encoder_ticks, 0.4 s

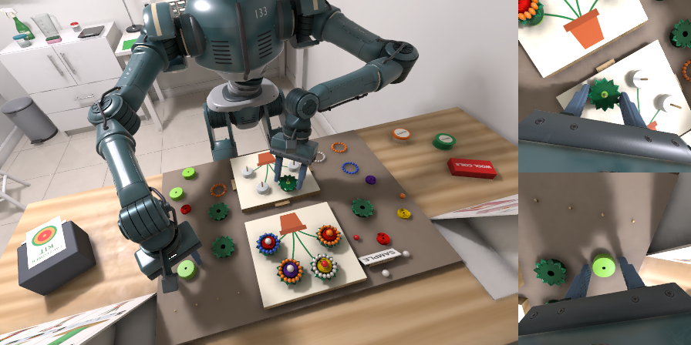R joints 77 26 -79 46 -102 87 -4, 620 -262 33, 0 0 -100, 41 -91 0, 52. L joints 76 30 -87 108 -115 73 38, 461 31 56, 27 -24 -93, -66 -75 0, 54. Torso joints 367. Base. Camera 875 -102 568, -67 9 -74, 23 97 -9
2929,2338,1155,2572,886,3033,1997,52,2917,2393,1053,3273,738,2875,2475,54,367,0,0,2048

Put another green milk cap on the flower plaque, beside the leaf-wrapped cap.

2930,2336,1155,2569,886,3033,1997,30,2917,2393,1053,3274,738,2875,2475,65,367,0,0,2048
